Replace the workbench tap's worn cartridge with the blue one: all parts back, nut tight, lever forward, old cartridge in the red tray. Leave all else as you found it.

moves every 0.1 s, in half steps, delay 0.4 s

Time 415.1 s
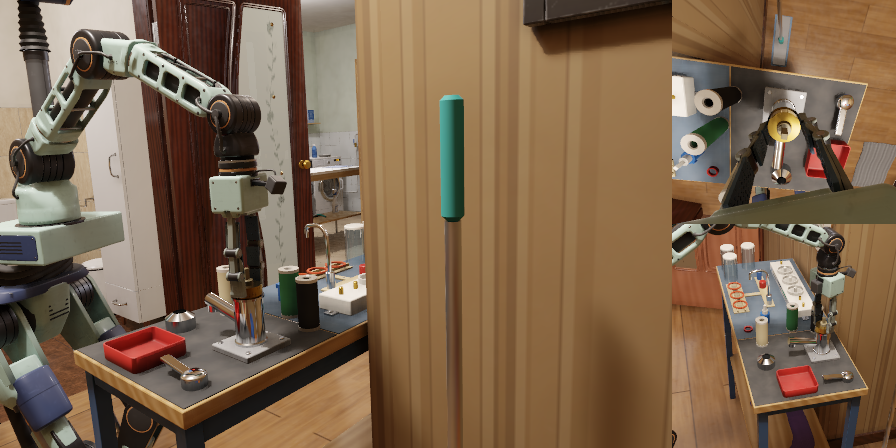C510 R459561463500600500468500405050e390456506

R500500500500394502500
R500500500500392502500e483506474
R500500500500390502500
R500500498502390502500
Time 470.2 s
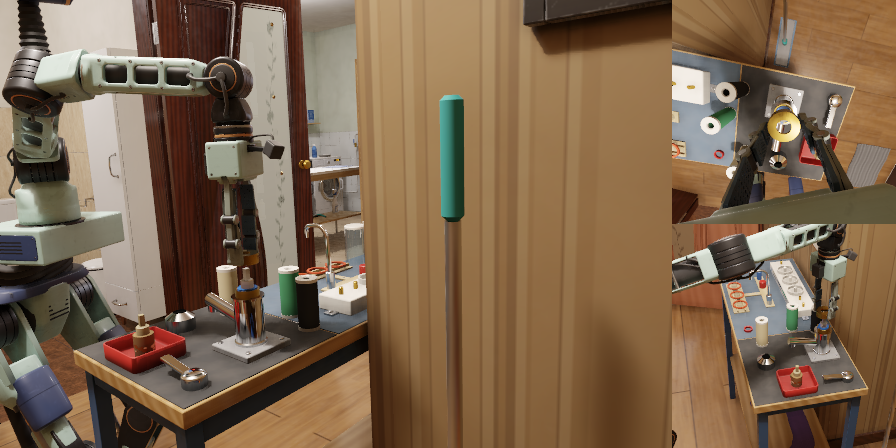C510 R459546463501600501474501403050e372471479

R502538500
R500530500
R500516500
hold
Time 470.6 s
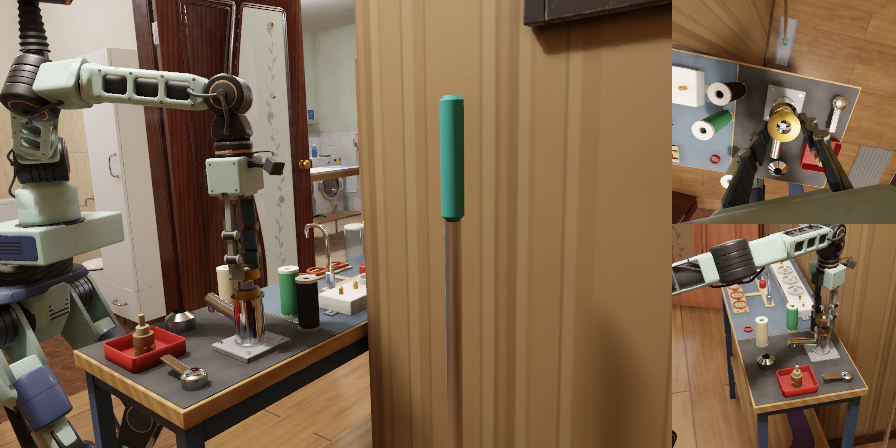C510 R459555463501600501474501403050e371475477

hold
R500504500502532500500
R498504500502568500500
R498504500502592500500
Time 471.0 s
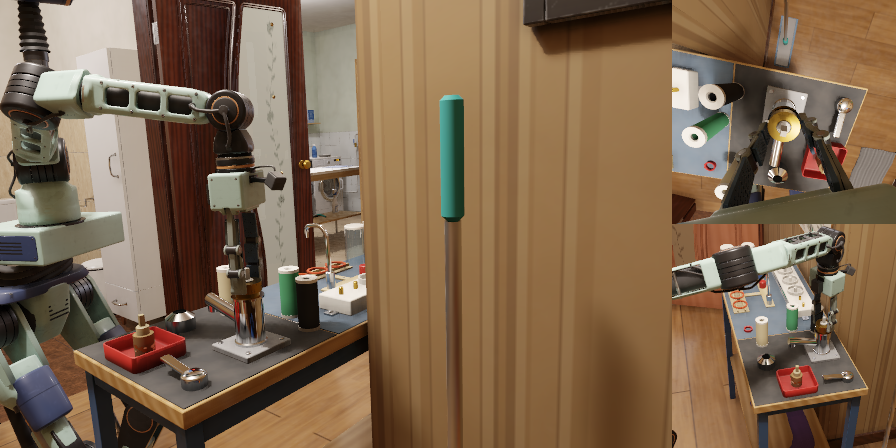C510 R459558463502600501474502404050e372477476

R498504500502604500500e503488506
R498504500502610500500
R498504500502612500500
R498504500502612500500
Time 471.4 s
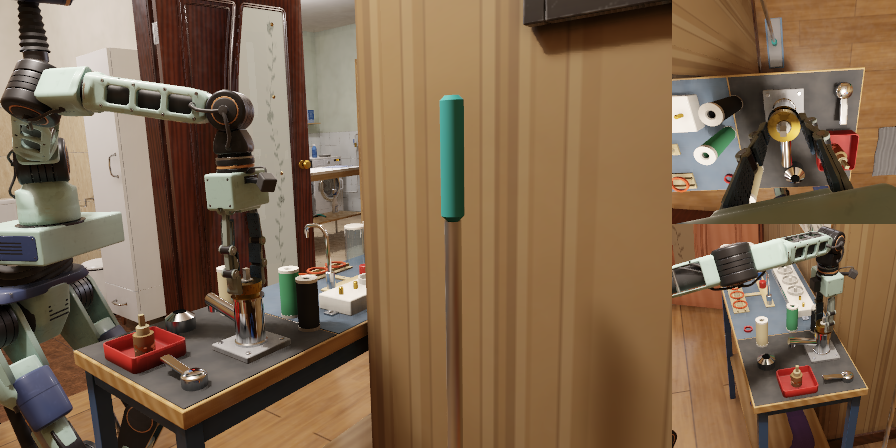C510 R459559463502600501436502423050e372475477

R498504500502610498500e503486506
R498504500502610498500
R498504500502610500500
R498504500502610500500
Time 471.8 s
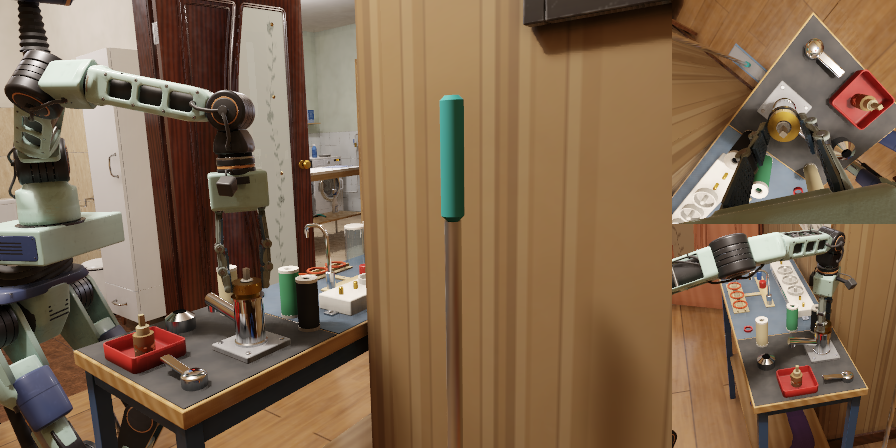C510 R459559463501600501401501485050e373472479

R498504500502610500500e507484513
R498504500502612502500
R498504500502612502500
R498504500502610502500
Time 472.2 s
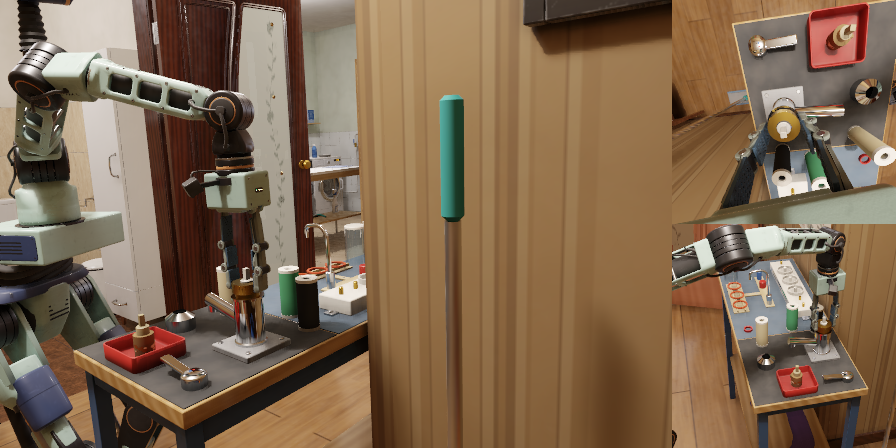C510 R459559463502600502429501571050e374467483

R498504500504610500500e511490513
R498504500504608500500
R498504502504610500500
R498502502504612500500e510490517
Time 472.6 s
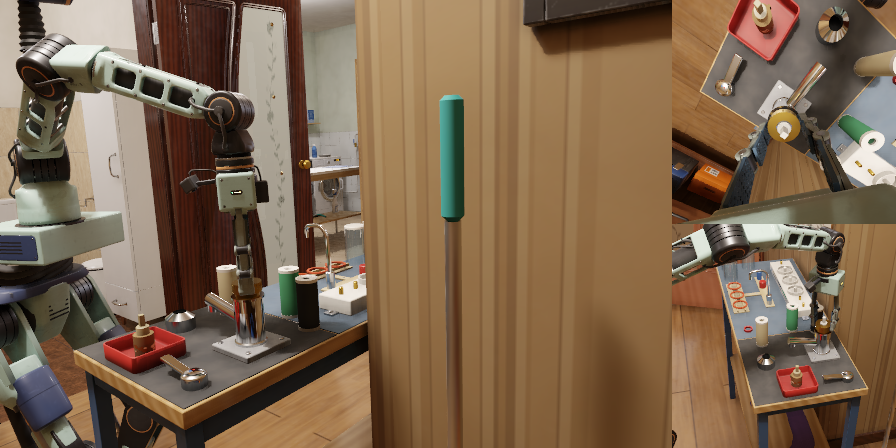C510 R459559463502600501507499600050e377463487

R498502502502608500500
R498502502502610500500
R498502502502610500500
R498502502502610500500e508492515
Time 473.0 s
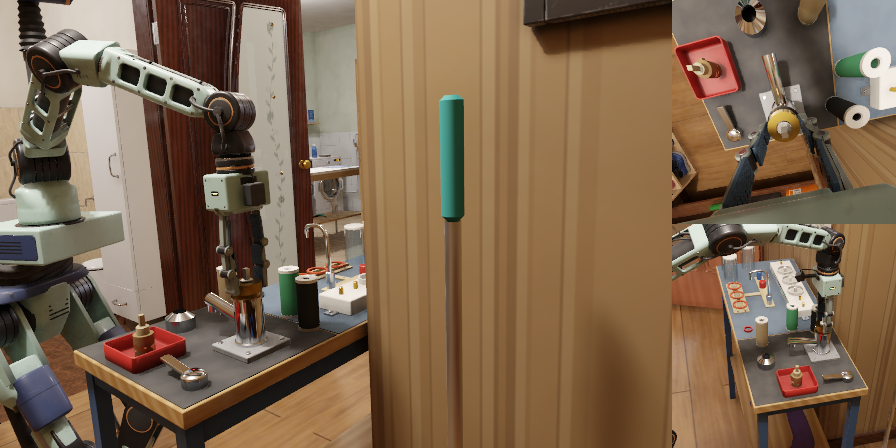C510 R459559463502600501571498570050e379461490

R498502502502606498500
R498502502502594498500
R498502502502580500500
R498502502502548500500
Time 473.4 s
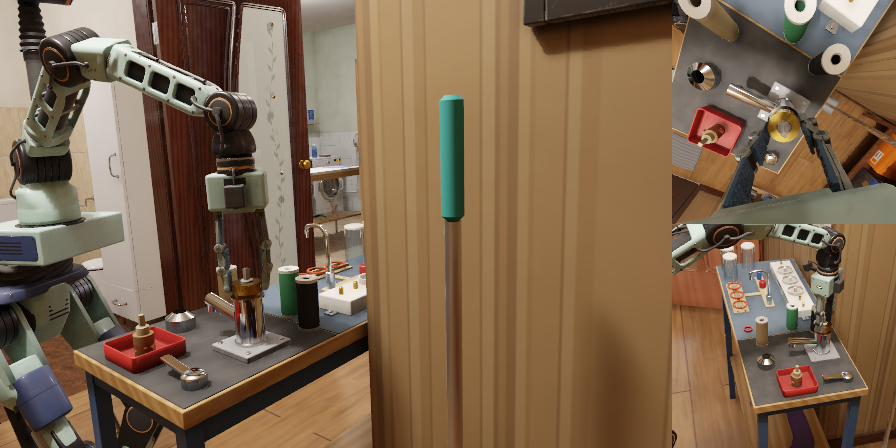C510 R459559463501600501599499483050e382458495

hold
R498502502500502502500
hold
hold
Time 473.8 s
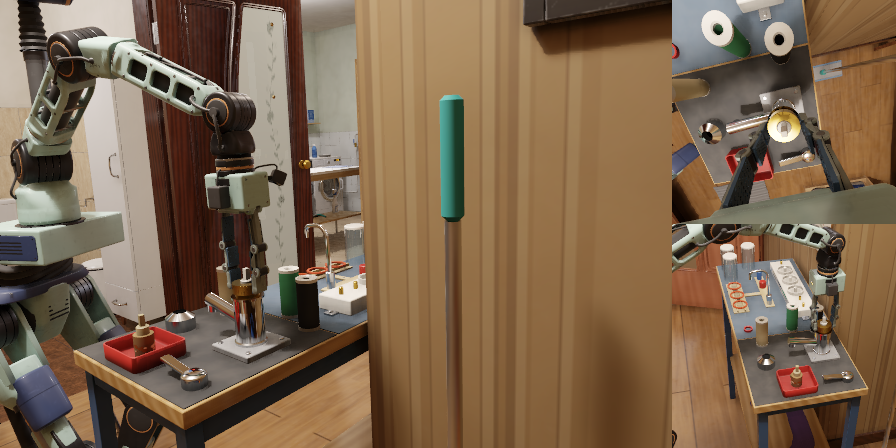C510 R459560463502600502574499433050e384457498

R498502502502500500510
hold
hold
hold
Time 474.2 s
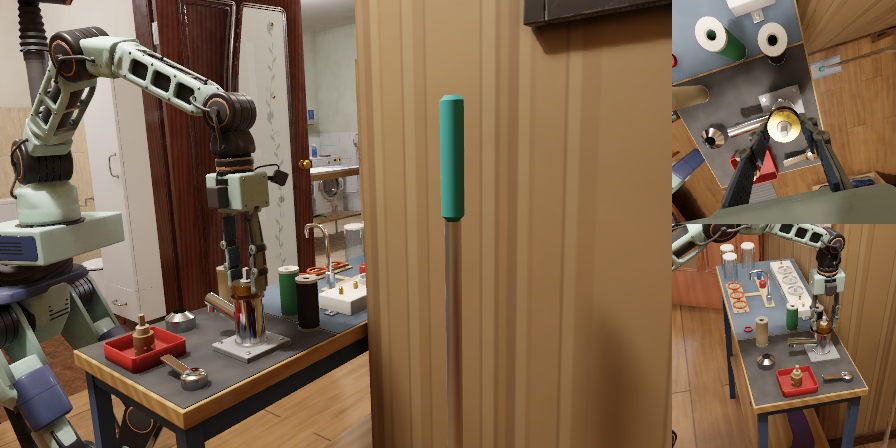C510 R459560463502600501573500432050e384457499

R500500500500496500500
R500500500498480500500
R500500500498458500500
R502500500500430500500
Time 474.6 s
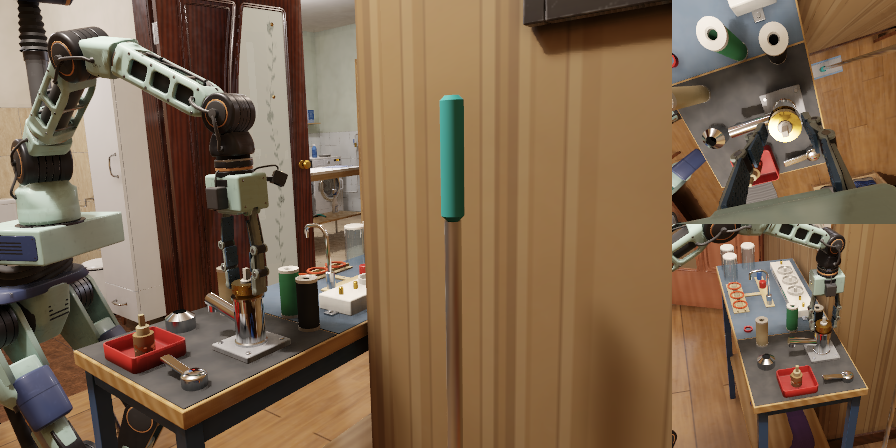C510 R459560463502600502573500432061e384457498

R500500500500406500500e489512477
R500500498498394500500
R500500500498392500500
R500500502498394500500
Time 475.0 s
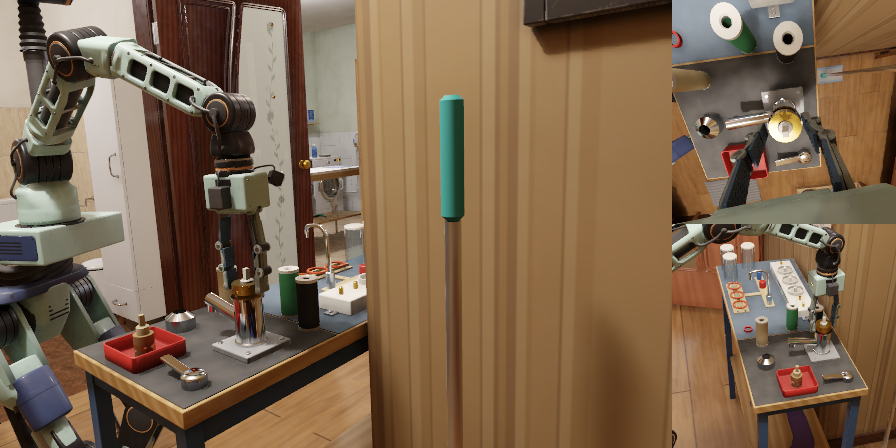C510 R459560464502600502591499458060e383457497

R500500500498392500500e485512476
R500500500500392500500
R500502498500396500500
R500500500498394500500
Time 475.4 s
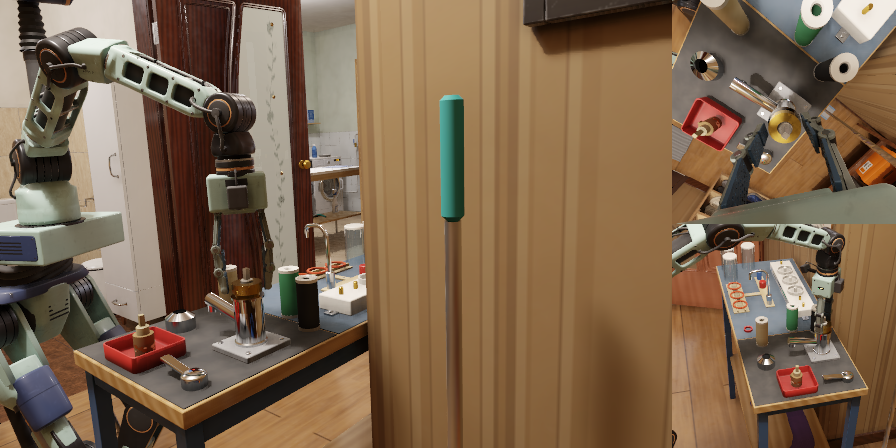C510 R459560464501600501593498537060e380459493

R500498500498394500500e488514481
R500500500500396500500
R502502500500394500500
R502500500498394500500
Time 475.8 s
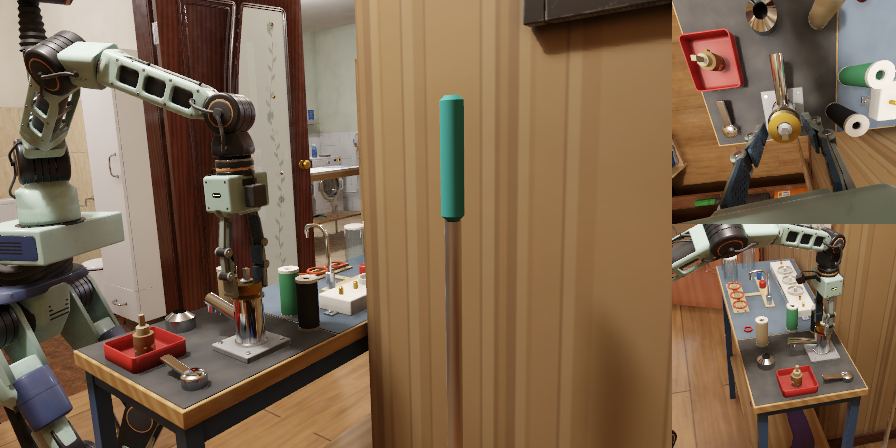C510 R459560463502600502545498589060e378462489

R500500502498394500500e490520481
R498500500498394500500
R500502498500394500500
R500500500500392500500
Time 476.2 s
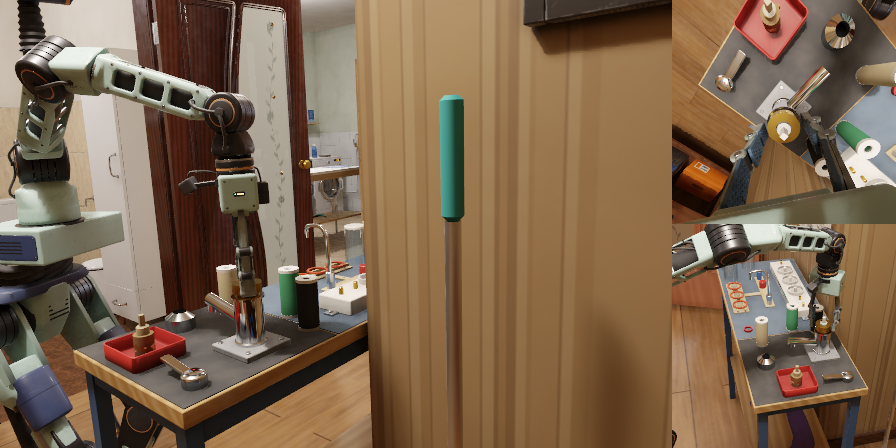C510 R459559464502600502457499590060e376466484

R502502502498398500500e494518485
R500500502498420500500
R500500500500446500500
R500500500500474500500
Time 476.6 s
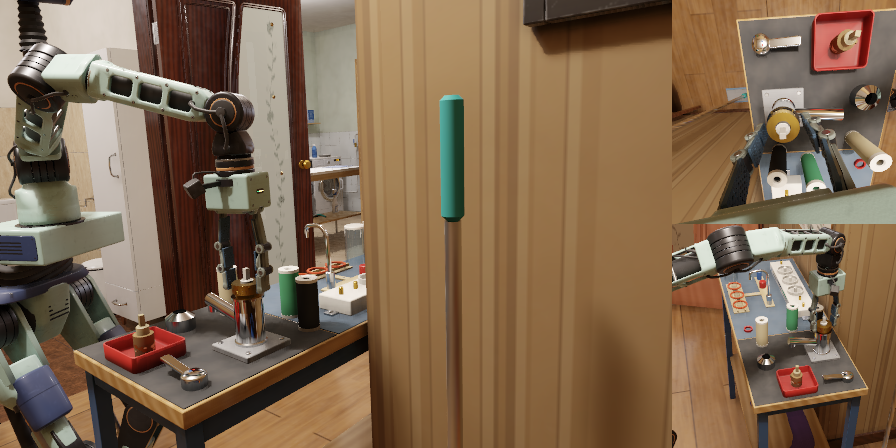C510 R459559463501600502405501530060e374470481

R500500500500492500500
hold
R500500500500500500479
hold
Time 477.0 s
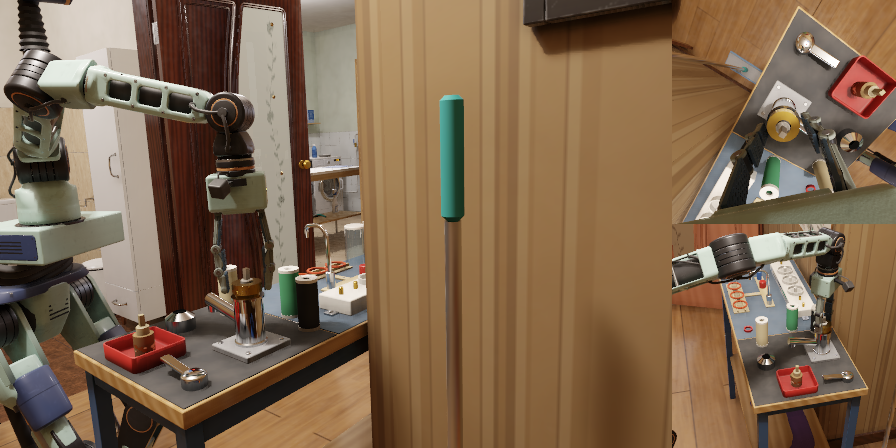C510 R459559464501600502401502487060e373472479

hold
hold
hold
hold
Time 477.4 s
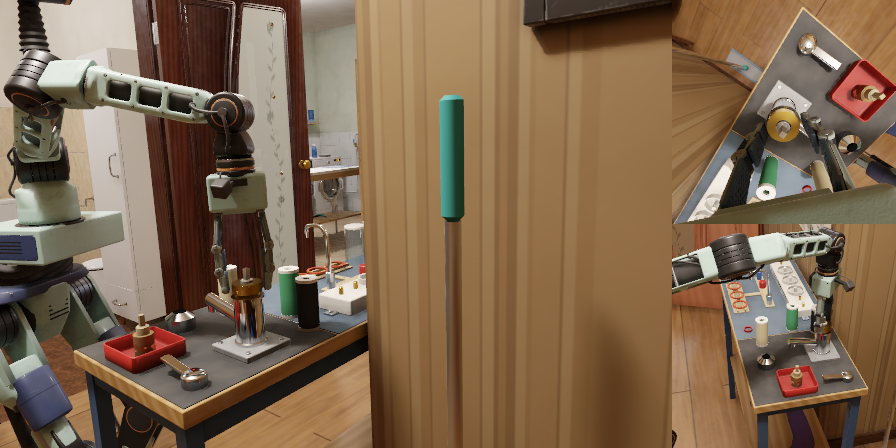C510 R459559464501600502401502486056e373472479

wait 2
R500500500500534500500
R500500500500570500500
R500500500502592500500e505490509
R498500500502604500500
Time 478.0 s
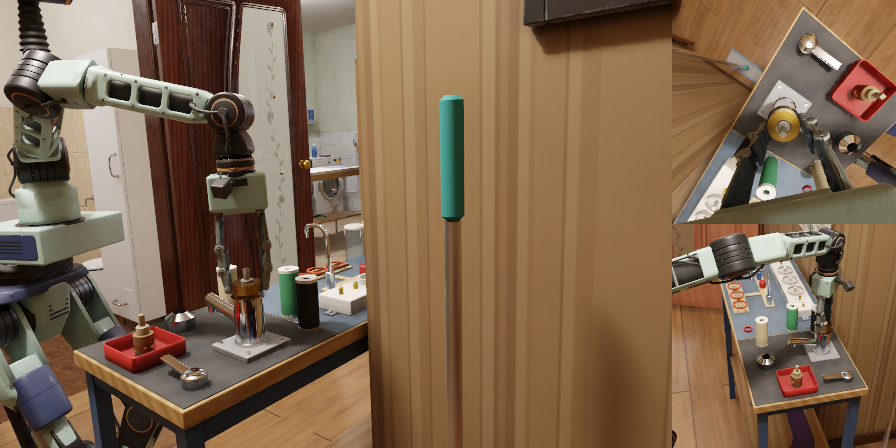C510 R459559464502600502401502486050e373472479

R498500500502606500500
R498500500502608500500
R498500500502610500500e509486513
R496500500502608502500
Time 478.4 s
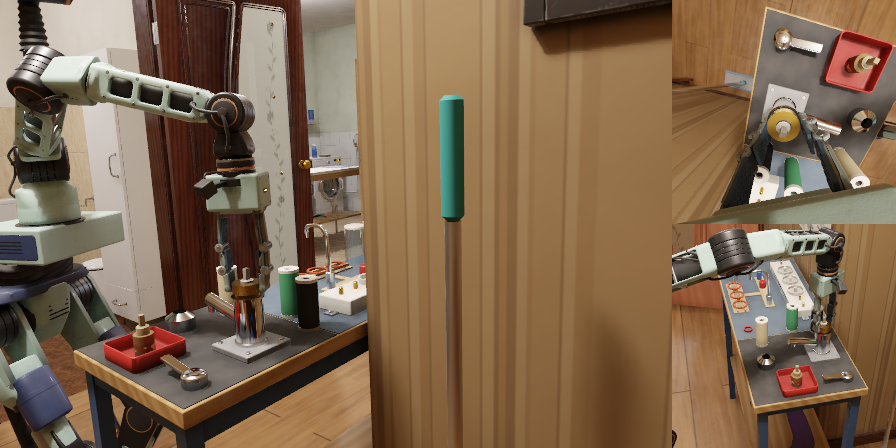C510 R459559464502600502408501540050e374469481

R496500502502610500500
R496500502504610500500
R496500502504608500500e510490515
R496500502504610500500
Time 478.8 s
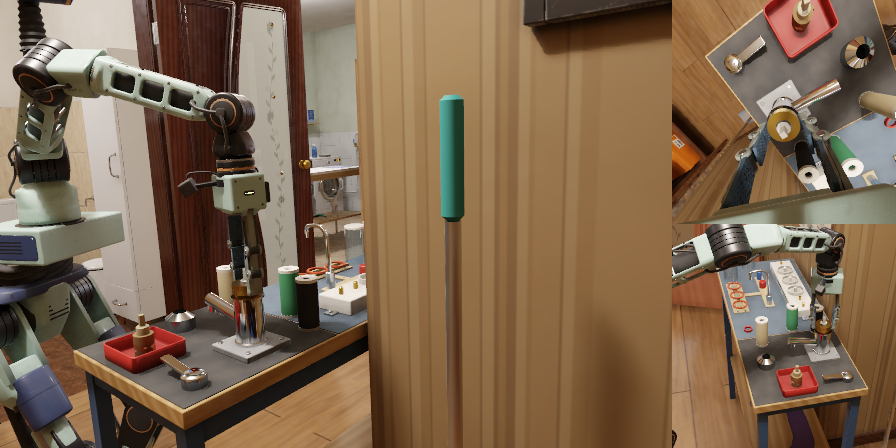C510 R459560464502600501468500595050e376465485

R496500504506608501500
R498500504506610501500
R498500504504610498500e509490513
R497500506504610498500
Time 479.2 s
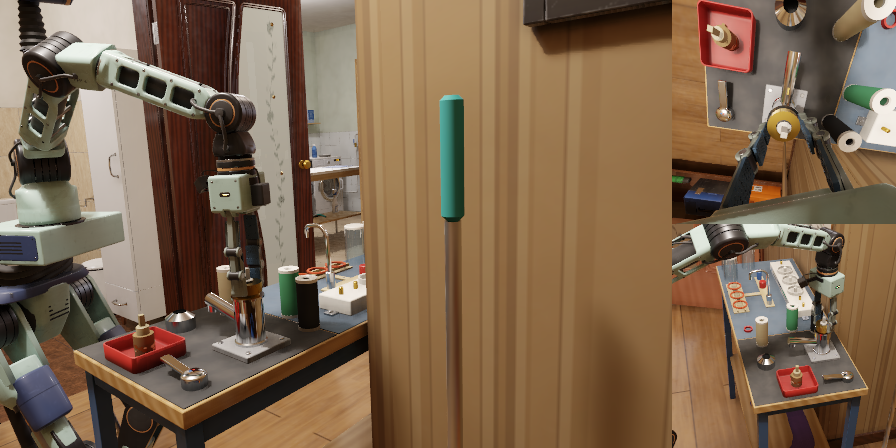C510 R459560463502600500548499588050e378461489

R497500506504610498500
R499500506502610498500
R499500506502608498500
R499500506502610498500e508490517
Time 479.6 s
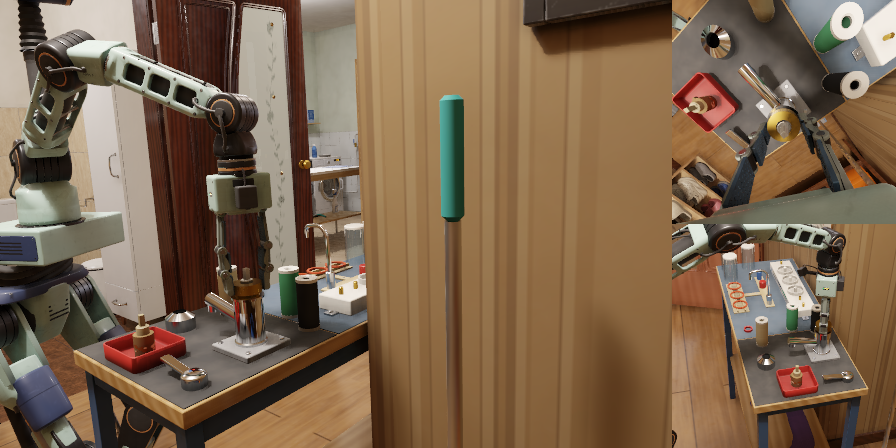C510 R459560463501600501597499524050e382460494

R501500506502610498500
R501500506502606498500
R502500504502608500500
R504500504502608500500
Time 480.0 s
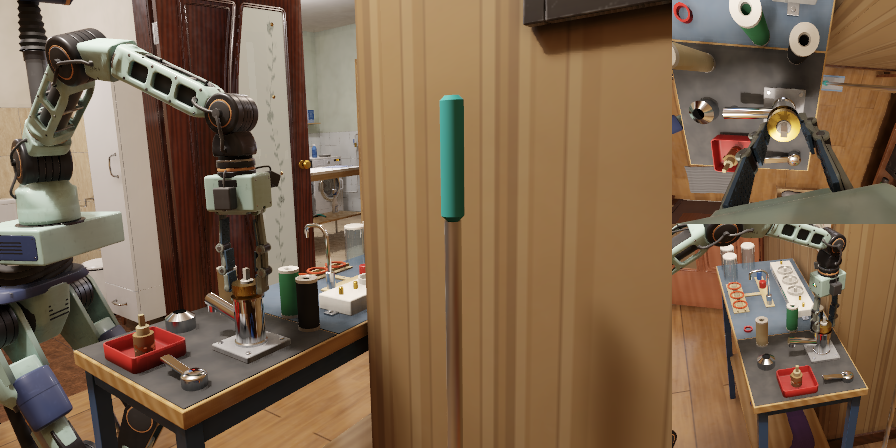C510 R459560463501600502582500443050e384457498

R504500504502596500500e510498515
R504500504502578500500
R504500502502544500500
R504500502502514500500e507502507
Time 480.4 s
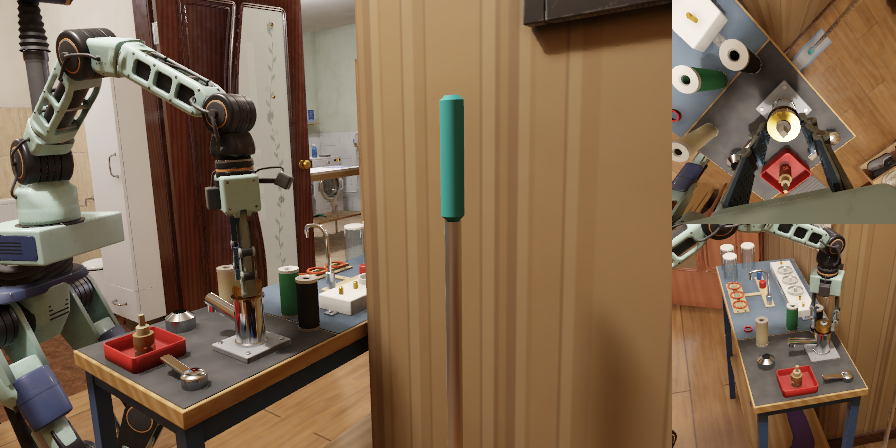C510 R459560463501600501513501401050e387456504

hold
R504500502502500498500
hold
hold
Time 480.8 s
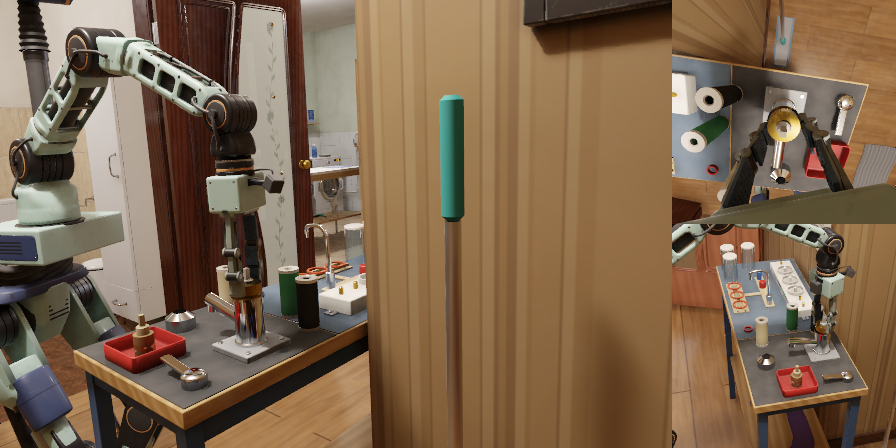C510 R459560463501600501466501406050e389455506

R504500502502498498510
hold
hold
hold
R498500500500494500500
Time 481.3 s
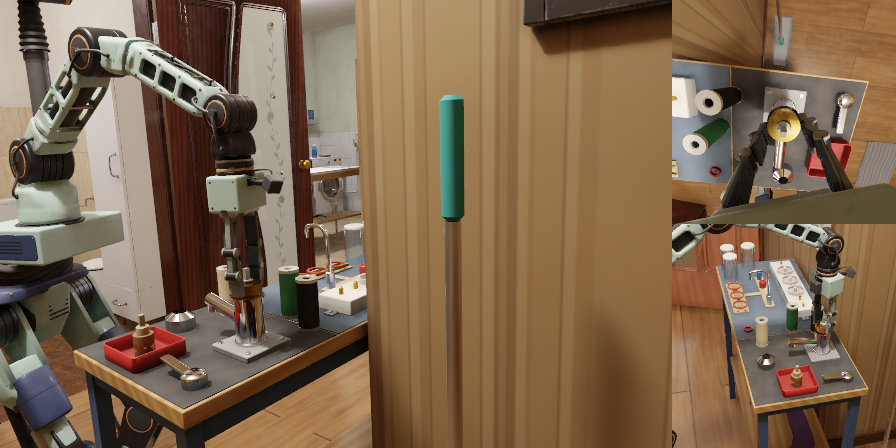C510 R459560463501600501466501406050e389455506

R500500500500466500500
R500500500500434500500
R498500498498410500500
R500500498498398500500
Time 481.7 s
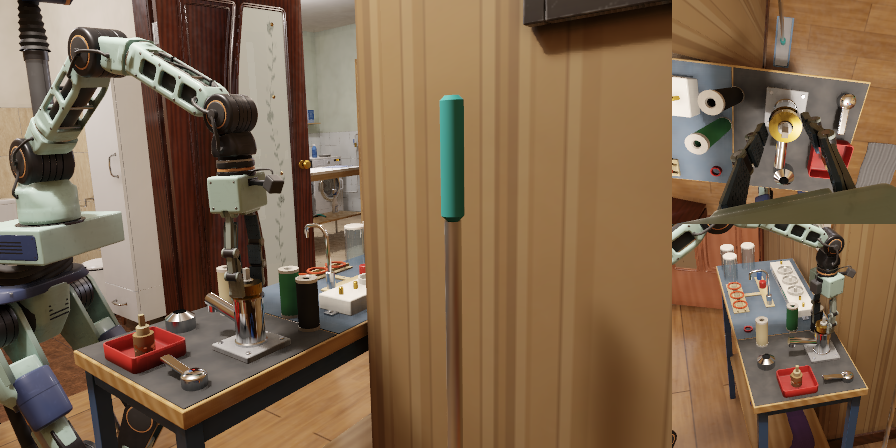C510 R459560464502600501467502406060e389455506

R500500500498394500500
R500500500500390500500e483508474
R500500500500390500500
R500500498498392500500
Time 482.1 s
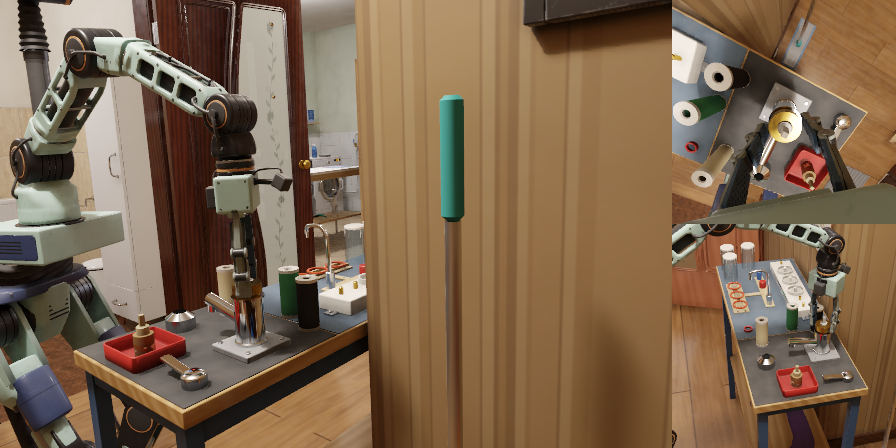C510 R459560464502600501520501402060e387456503

R500500500498392500500
R498500502500390500500e483510474
R498500500500392500500
R500500498498392500500
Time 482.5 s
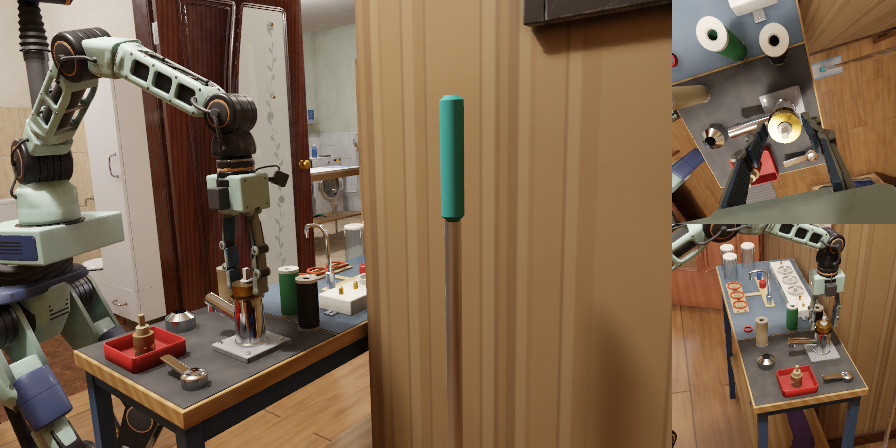C510 R459560464501600502586500449060e384457498

R502500500498392500500
R500500500500390500500e485516476
R500502500500390500500
R500502500498394500500
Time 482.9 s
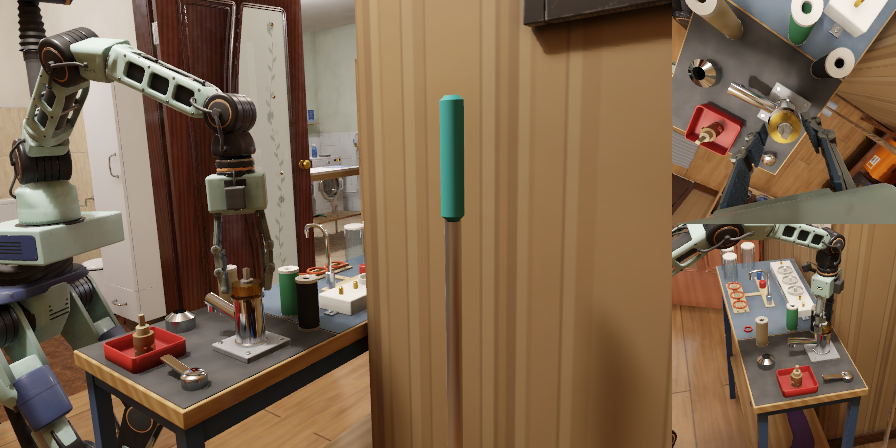C510 R459560464501600502596498529060e381459493

R500500500498392500500
R498500500500392500500e486518478
R500500498500392500500
R500500500498390500500
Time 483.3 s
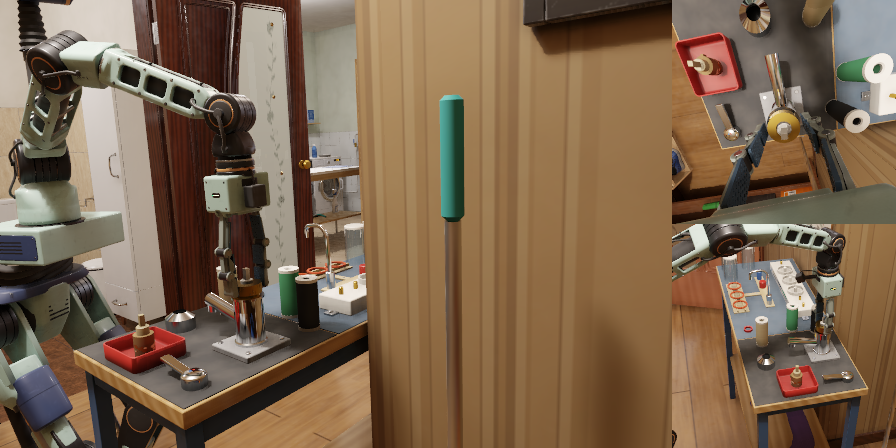C510 R459560464501600502551498586060e379462489

R500500502498392500500e490518481
R500500500498390500500
R500502498500392500500
R500500500500392500500
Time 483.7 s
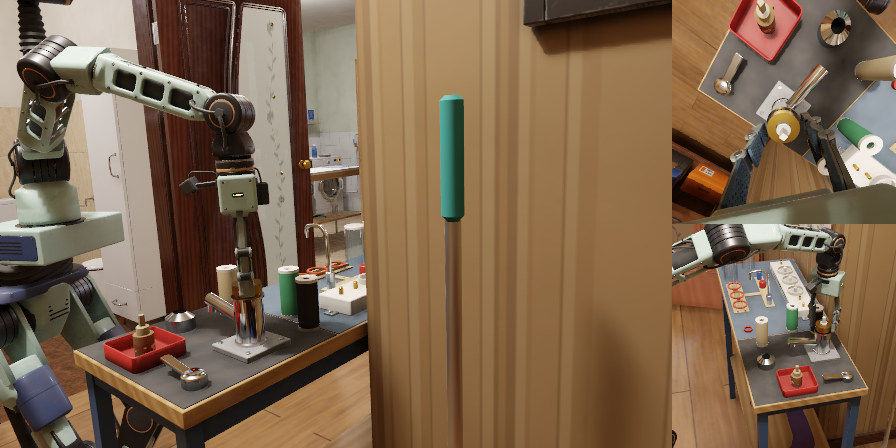C510 R459560463502600502462499592060e376466485

R500500500498404500500e491516487
R500500500498422500500
R500500502500454500500
R500500500500484500500
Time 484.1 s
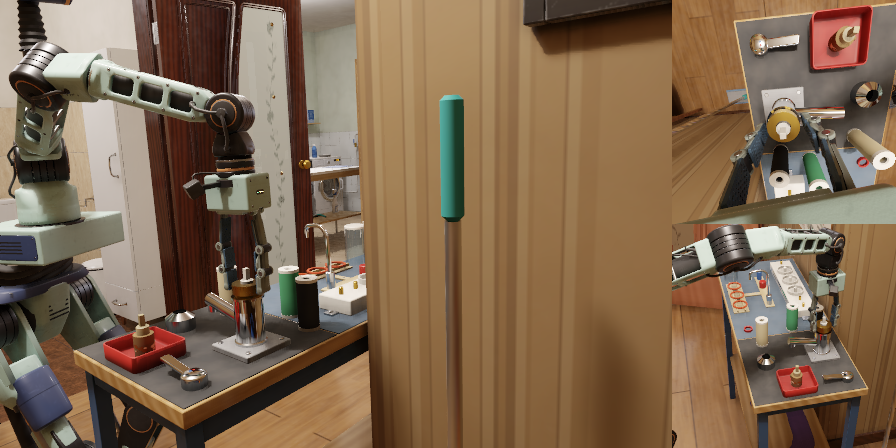C510 R459560464501600502406501533060e374470481

hold
R500500500500500500479
hold
hold
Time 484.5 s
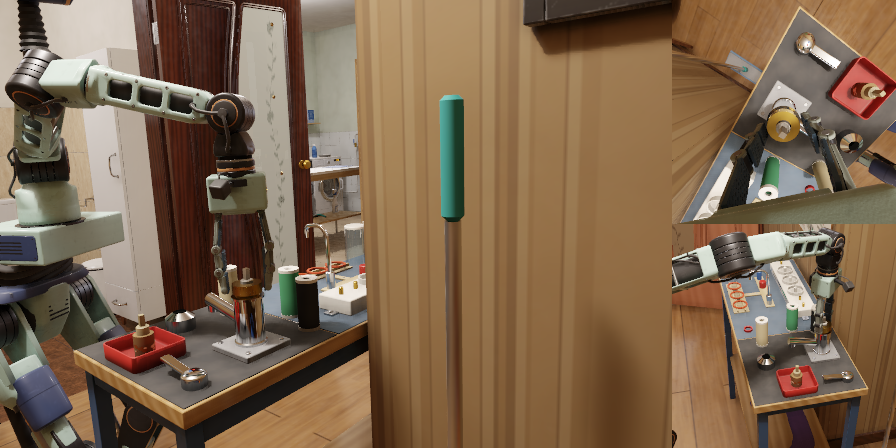C510 R459560464501600502401502486060e373472480

hold
hold
hold
hold
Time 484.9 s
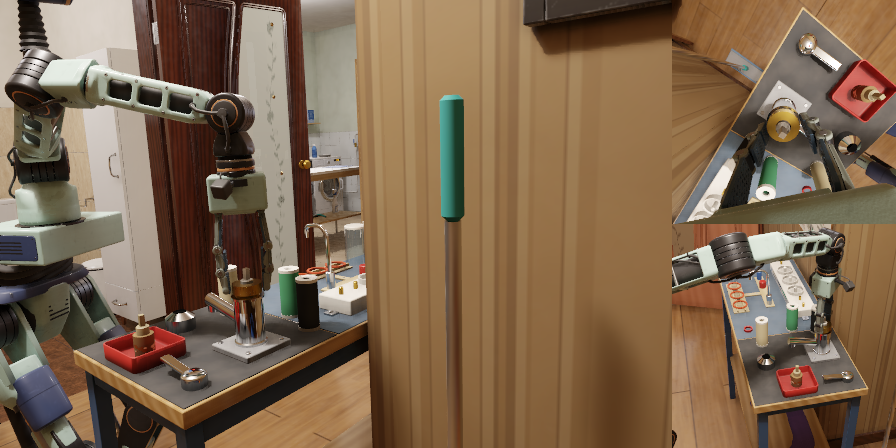C510 R459560464501600502401502486051e373472480

hold
R500500500500534500500
R500500500500570500500
R498500500502592500500e503488508
R498500500502602500500
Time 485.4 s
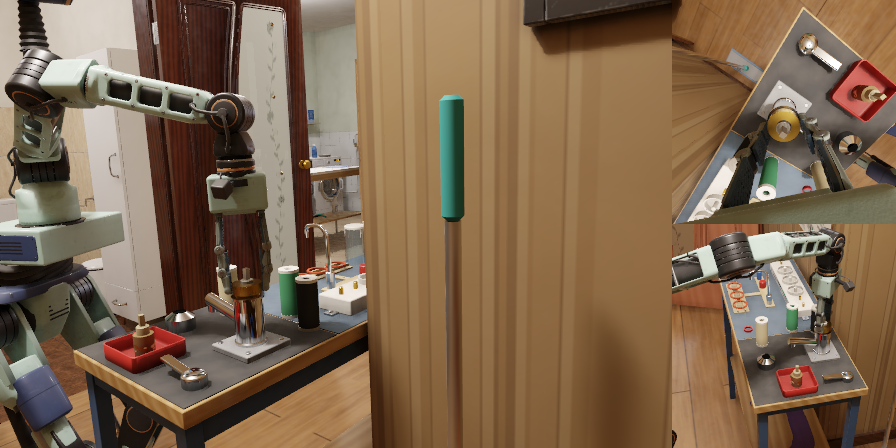C510 R459560464502600502401502486050e373472480

R498500500502608500500
R498500500500608500500
R496500500502610502500e508484515
R496500500502610502500
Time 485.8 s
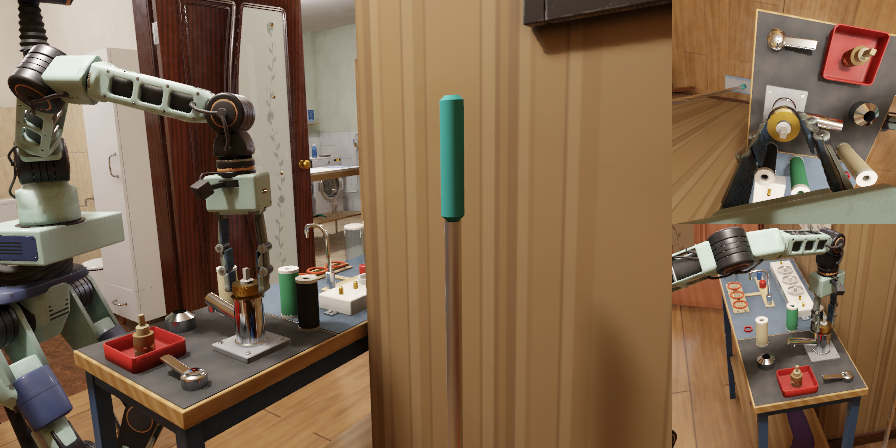C510 R459560464502600502413501549050e374469482

R496500502502610500500
R496500502502610502500e510488515
R496500502504610502500
R496500502504608500500
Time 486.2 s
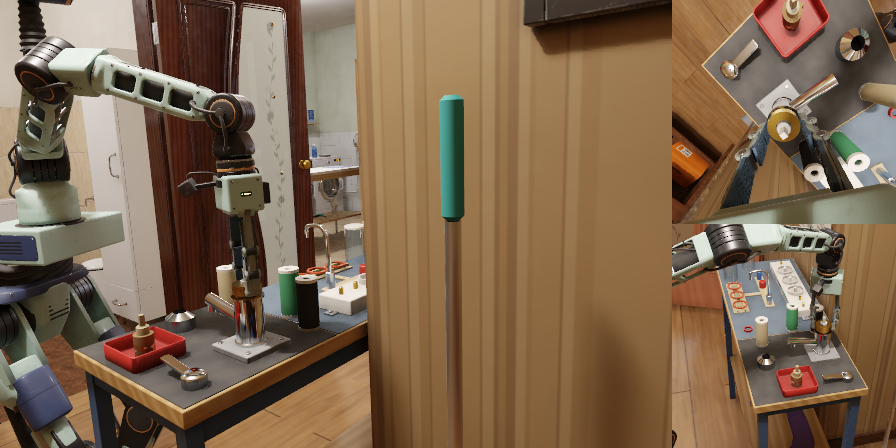C510 R459560463502600501467499594050e376465485

R496500502504608500500
R496500502504608500500
R498500502504608500500e510492517
R498500502502610500500
